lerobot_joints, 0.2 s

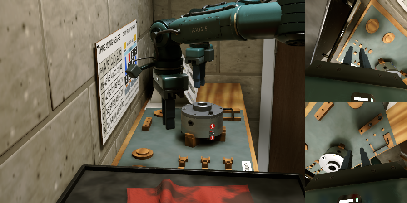R joints 96 34 -94 96 95 -89 83, 478 -133 156, 0 0 -100, -37 -93 0, 24. L joints 112 44 -118 84 107 -80 55, 527 280 168, 0 0 -100, 36 -93 0, 21. Torso joints 427. Base. Camera 406 1196 505, 16 -94 -30, -99 -16 -3
{"right_j1.pos": 95.5, "right_j2.pos": 34.1, "right_j3.pos": -93.5, "right_j4.pos": 95.5, "right_j5.pos": 94.6, "right_j6.pos": -89.2, "right_j7.pos": 82.8, "right_grip.pos": 22, "left_j1.pos": 112.1, "left_j2.pos": 43.9, "left_j3.pos": -117.9, "left_j4.pos": 83.7, "left_j5.pos": 107.1, "left_j6.pos": -80.3, "left_j7.pos": 55.3, "left_grip.pos": 19, "t1.pos": 427.0, "forward.pos": 0.0, "left.pos": 0.0, "turn_left.pos": 0.0}

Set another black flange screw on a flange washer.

{"right_j1.pos": 94.4, "right_j2.pos": 40.3, "right_j3.pos": -92.8, "right_j4.pos": 94.2, "right_j5.pos": 93.5, "right_j6.pos": -90.4, "right_j7.pos": 55.3, "right_grip.pos": 22, "left_j1.pos": 112.1, "left_j2.pos": 43.8, "left_j3.pos": -117.9, "left_j4.pos": 83.7, "left_j5.pos": 107.1, "left_j6.pos": -80.3, "left_j7.pos": 55.4, "left_grip.pos": 19, "t1.pos": 427.0, "forward.pos": -0.1, "left.pos": 0.1, "turn_left.pos": 0.0}
